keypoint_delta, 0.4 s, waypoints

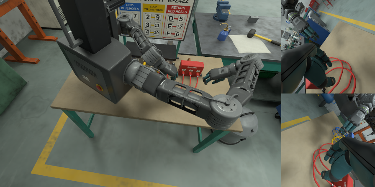R 417 632 529, 0 96 28, -100 -1 3, 28, tips 15 25 124, 24 69 125, 6 68 125, -10 40 66. L 168 632 564, 8 95 30, -98 2 20, 29, tips 16 -25 124, 24 -69 125, 6 -68 125, -10 -40 66. Base. Camera 1652, 0 82 58, 100 0 0

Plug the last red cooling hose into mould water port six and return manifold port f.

R499499497504499503495500502t500500500i500501500r500500500 L499500502498500500507499498t500500500i500500500m500500500r500500500 B500500500
